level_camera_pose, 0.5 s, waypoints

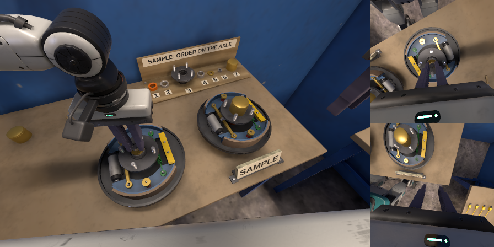R 358 269 244, 0 100 0, 93 0 37, 41. L -127 361 193, 0 100 0, -100 0 -8, 18. Base. Head -4 54. Camera 507, 0 81 58, 100 0 0
R589567311500600500593500537041 L468590298500600500400500492018 B500500500 E500500

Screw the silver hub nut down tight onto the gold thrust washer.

L468590298500600500442500582000
